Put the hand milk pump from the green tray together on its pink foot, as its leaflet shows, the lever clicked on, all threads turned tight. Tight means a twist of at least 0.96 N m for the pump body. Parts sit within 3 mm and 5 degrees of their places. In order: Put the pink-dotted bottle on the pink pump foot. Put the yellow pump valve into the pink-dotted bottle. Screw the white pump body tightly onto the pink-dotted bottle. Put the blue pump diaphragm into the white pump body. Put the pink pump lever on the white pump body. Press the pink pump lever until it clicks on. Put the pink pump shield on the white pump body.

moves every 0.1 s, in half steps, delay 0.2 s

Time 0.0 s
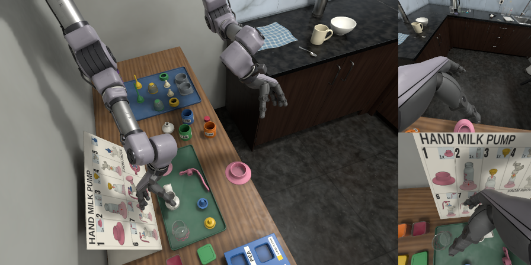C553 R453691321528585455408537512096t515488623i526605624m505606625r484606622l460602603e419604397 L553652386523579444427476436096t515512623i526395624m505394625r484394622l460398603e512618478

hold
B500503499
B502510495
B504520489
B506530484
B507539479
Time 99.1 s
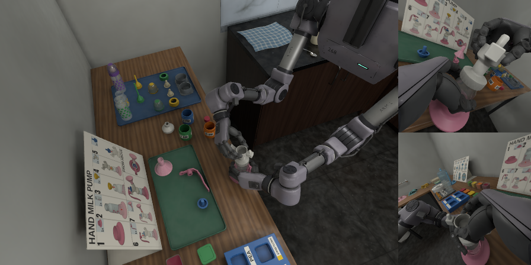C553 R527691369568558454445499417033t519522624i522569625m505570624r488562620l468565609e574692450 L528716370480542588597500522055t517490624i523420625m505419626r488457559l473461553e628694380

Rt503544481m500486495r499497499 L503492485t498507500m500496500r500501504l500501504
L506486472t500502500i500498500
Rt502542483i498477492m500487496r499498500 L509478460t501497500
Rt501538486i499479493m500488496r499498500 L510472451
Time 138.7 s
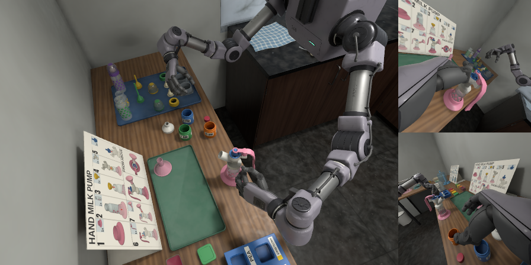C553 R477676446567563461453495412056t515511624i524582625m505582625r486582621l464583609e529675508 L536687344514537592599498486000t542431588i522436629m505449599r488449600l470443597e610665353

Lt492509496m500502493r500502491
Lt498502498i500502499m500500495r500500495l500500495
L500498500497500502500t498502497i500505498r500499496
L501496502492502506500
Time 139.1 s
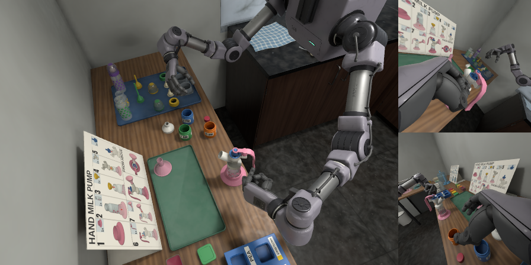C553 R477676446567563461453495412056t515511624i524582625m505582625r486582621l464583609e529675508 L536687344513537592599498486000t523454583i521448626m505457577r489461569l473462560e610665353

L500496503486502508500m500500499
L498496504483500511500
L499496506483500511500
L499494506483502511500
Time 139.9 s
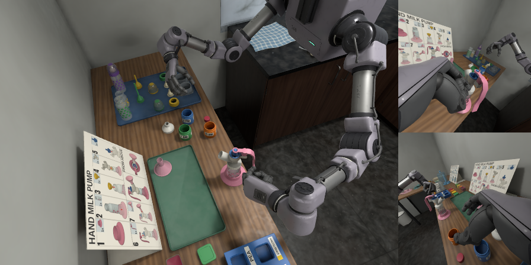C553 R477676446567563461453495412056t515511624i524582625m505582625r486582621l464583609e528675508 L535685346508558581598508484000t522456580i520452624m505456574r489460566l473462559e618665352

L497492510486502511500
L497492510486500511500
L497492512483500511500
L497492512483502511500
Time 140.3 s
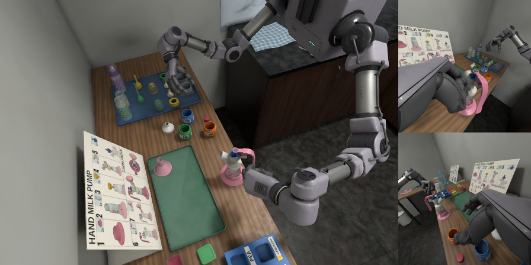C553 R477676446567563461453495412056t515511624i524582625m505582625r486582621l464583609e528675508 L534684348504568573597515482000t522456580i520452624m505456574r489460566l473462559e623665351

L497490512483502511500
L497488512483500511500
L497488512483500511500
L496490514483500511500
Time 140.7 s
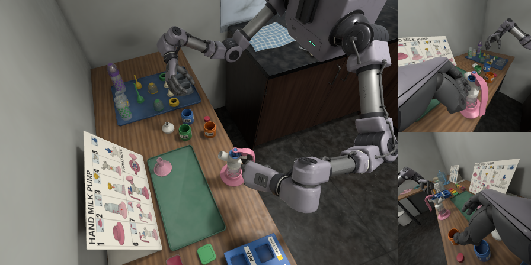C553 R477676446567563461453495412056t515511624i524582625m505582625r486582621l464583609e528675508 L534682350498578563596520478000t522456580i520452624m505456574r489460566l473462559e628663350

L497490515483502511500
L497488515483502511500
L497488515485500510500
L495488517484500512500
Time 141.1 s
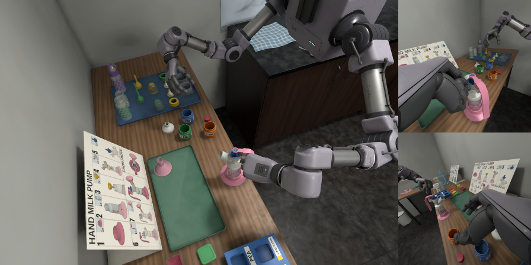C553 R477676446567563461453495412056t515511624i524582625m505582625r486582621l464583609e529675508 L533680353493585552594524474000t522456580i520452624m505456574r489460566l473462559e632661349

L495488517484502512500
L495488517483502511500
L494488518483500511500
L495486519483500511500
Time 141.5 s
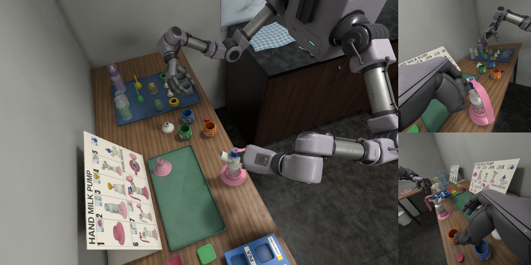C553 R477676446567563461453495412056t515511624i524582625m505582625r486582621l464583609e529675508 L531677356486590541591528470000t522456580i520452624m505456574r489460566l473462559e636658348

L495486519483502511500
L495488519485502510500
L495486519485500510500
L495486519485500510500
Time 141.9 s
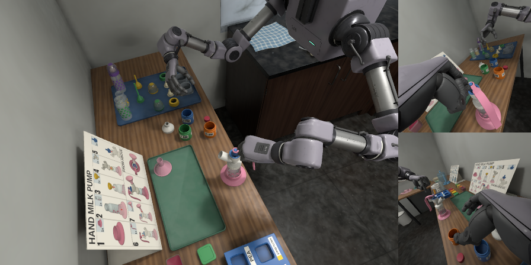C553 R477676446567563461453495412056t515511624i524582625m505582625r486582621l464583609e529675508 L530674360479593529589531465000t522456580i520452624m505456574r489460566l473462559e639657347

L497490515487502510500
L496492511491502507500
L498496507
hold
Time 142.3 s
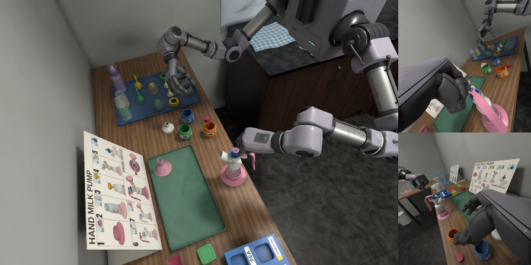C553 R477676446567563461453495412056t515511624i524582625m505582625r486582621l464583609e529675508 L529672363473594520586533462000t522456580i520452624m505456574r489460566l473462559e640656347

L500500500
hold
hold
L500516500498498501500
L502532499498496501500
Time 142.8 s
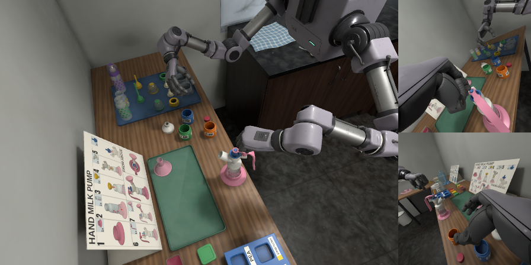C553 R477676446567563461453495412056t515511624i524582625m505582625r486582621l464583609e529675508 L529672363472594520586533461000t522456580i520452624m505456574r489460566l473462559e640657348

L503536500500494500500
L501532502
L501526502
L502522499
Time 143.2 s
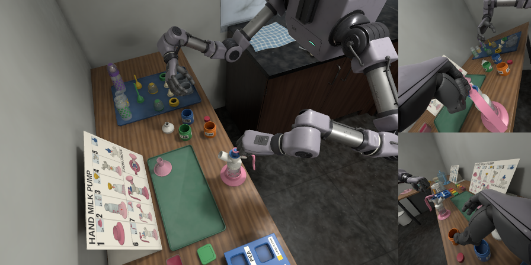C553 R477676446567563461453495412056t515511624i524582625m505582625r486582621l464583609e529675508 L529679363471594518587534464000t522456580i520452624m505456574r489460566l473462559e642660350

L502518499
L503524500500500500500i500496502
L503526500
L504528499i500497501
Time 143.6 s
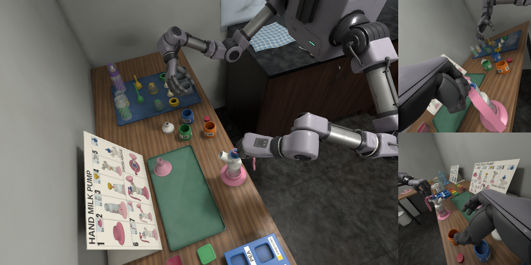C553 R477676446567563460453495412056t515511624i524582625m505582625r486582621l464583609e529675508 L529681363470593519587535464000t522456580i520453624m505456574r489460566l473462559e643661351

Li500501500
Li500502499
Li500500501
Li500501500
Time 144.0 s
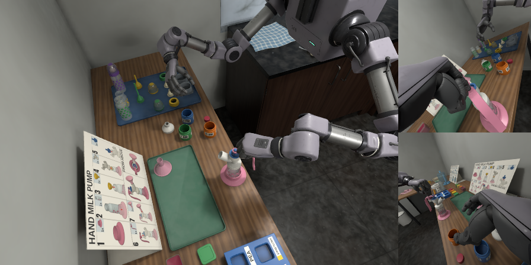C553 R477676445567563460453495412056t515511624i524582625m505582625r486582621l464583609e529675508 L529681363470593519586536464000t522456580i520454624m505456574r489460566l473462559e643661350

L504526499
L503512500i500500499
L503496500i500500499
L500476500i500501499
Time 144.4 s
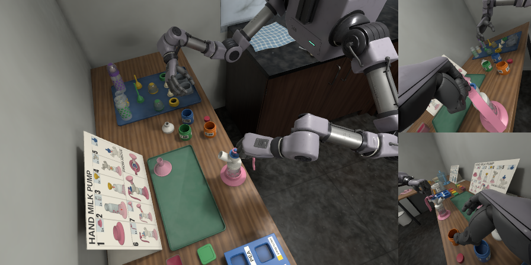C553 R477676446567563460453495412056t515511624i524582625m505582625r486582621l464583609e529676508 L529681363470594519587535464000t522456580i520454624m505456574r489460566l473462559e643661350

L497456500i500502500
L499456498i500501500
L500468500
L501484502i500499501
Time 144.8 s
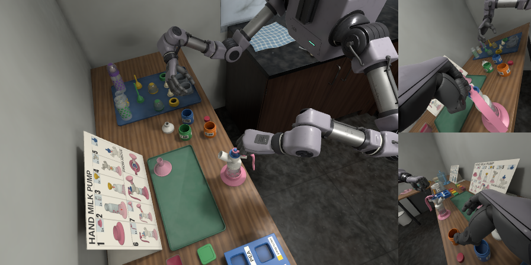C553 R477676446567563460453495412056t515511624i524582625m505582625r486582621l464583609e528675508 L529674363471594518587534464000t522456580i520454624m505456574r489460566l473462559e642656348

Li500498501
hold
hold
Lt499500502i500497501
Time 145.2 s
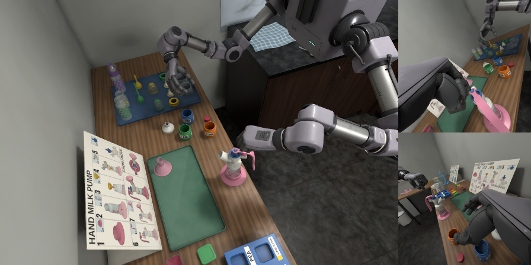C553 R477676446567563461453495412056t515511624i524582625m505582625r486582621l464583609e528675508 L529672363471594519587534464000t522456580i520453624m505456574r489460566l473462559e642654347

Lt498502518i502482505m500499512
Lt496519538i503465504m500487533
Lt495542540i504456501m500457547
Lt496551523i504462497m500443536
Li503475496m500454516
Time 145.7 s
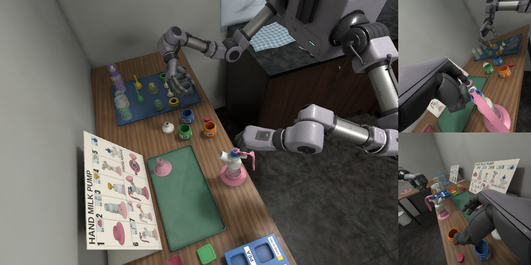C553 R477676446567563461453495412056t515511624i524582625m505582625r486582621l464583609e529675508 L529672363471594519587534464027t517473618i523420629m505442610r489460566l473462559e642654347

Lt499518499m500475502
Lt500507499m500491499
hold
hold
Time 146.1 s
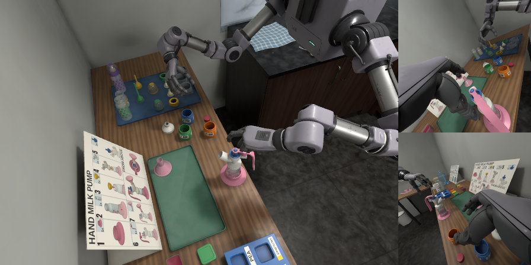C553 R477676446567563461453495412056t515511624i524582625m505582625r486582621l464583609e529675508 L529672363471594519587534464096t515511623i526396625m505395626r489460566l473462559e642654347

hold
L469496499511482501500t500493501i500502500m500503500
L437492501522466503500t500489501i499506500m500506500
L419492507531458504500t500488501i499508500m500509500
L417494507532456505500t500489500i499508499m500510500
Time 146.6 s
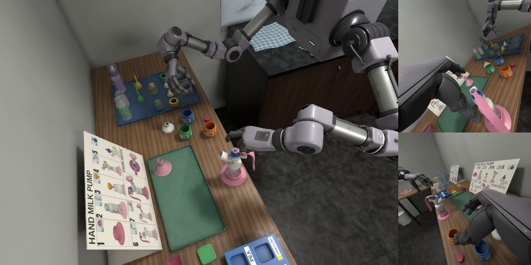C553 R478676445567562460453495412056t515511624i524582625m505582625r486582621l464583609e529675508 L525671363469592521590536474095t515508624i525399626m505396625r489460566l473462559e635667353

L415500506532454505500t500489500i499508499m500511500
L414508507534452504500t500489500i499509500m500511500
L413516510534452504500i499510500m500511500
L415526511531452504500t500494500i499510500m500510500
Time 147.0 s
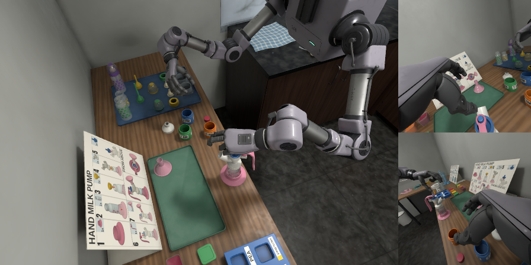C553 R477676446567563461453495412056t515511624i524582625m505582625r486582621l464583609e529675508 L506670364457585531590541514068t515493624i524410625m505409625r489460566l473462559e612686373

L415536511531452504500i500505500m500505500
L416546513532452505500t499497500i500504500m500505500
L416558516534452504500t500498500m500502500
L420566517531452504500t501486498i499508499m500508498r500500498l500500499
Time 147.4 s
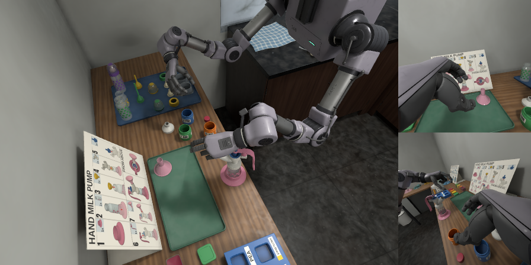C553 R477676446567563461453495412056t515511624i524582625m505582625r486582621l464583609e529675508 L487676366443575534577534554051t516486624i523420625m505419625r489460566l473462559e593693398

L421574519531452504500t500499500i500501500m500502500r500501500l500500501
L425574521529456505500l500500501
L431574519525460503500r500500501
L437570517522464503500m500499500
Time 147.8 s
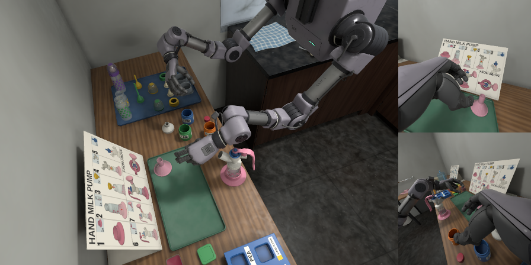C553 R477676446567563461453495412056t515511624i524582625m505582625r486582621l464583609e529675508 L469691370430565529552519583040t516480624i523425625m505424625r489460566l473462559e582691416

L446562515521470504500
L457552513518474504500
L472536509511482501500
L482520506506490501500
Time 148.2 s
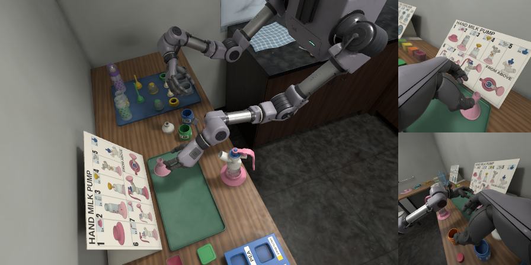C553 R477676446567563461453495412056t515511624i524582625m505582625r486582621l464583609e529675508 L456705373422559522530504595045t515484624i523423625m505423625r489460566l473462560e573686420

L491510502503494500500
hold
hold
L491514505
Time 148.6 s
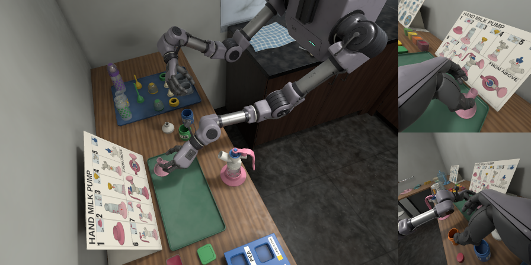C553 R477676446567563461453495412056t515511624i524582625m505582625r486582621l464583609e529675508 L452709374421558519523500597046t515484624i523423625m505423625r489460566l473462560e571684420

L481526508501502502500
L475528507
L475524504
L481520505
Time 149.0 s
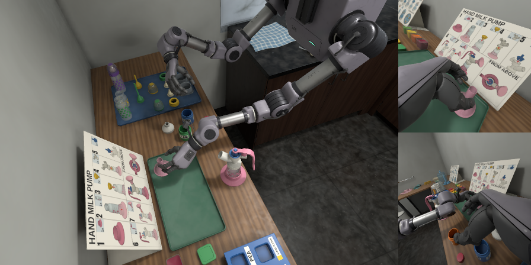C553 R477676446567563461453495412056t515511624i524582625m505582625r486582621l464583609e529675508 L449713375420557519524500597046t515484624i523423625m505423625r489460566l473462560e568681419

L487512503
L494506502
hold
hold
